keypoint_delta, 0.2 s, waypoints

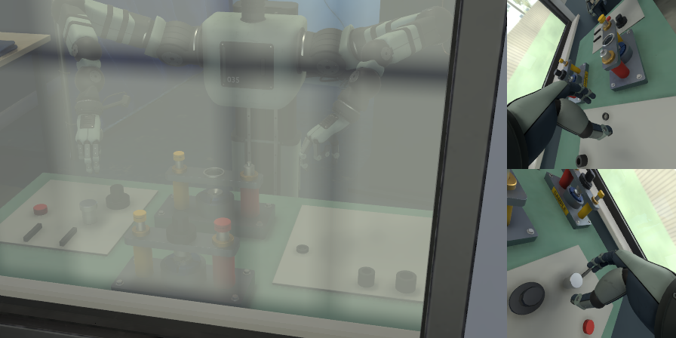R -381 709 1588, 0 100 0, 4 0 -100, 56, tips 13 5 104, 20 73 106, 5 73 105, -8 34 55. L 144 672 1500, 0 100 0, 92 0 39, 56, tips 12 -5 105, 20 -73 105, 5 -73 105, -9 -34 55. Base. Camera 844, 0 42 91, 100 1 0

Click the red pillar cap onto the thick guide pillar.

R410540510510500504490500496t500500500i500500500m500500500r500500500 L500500500505500501497500498t500501500i500500500m500500500r500500499 B500500500
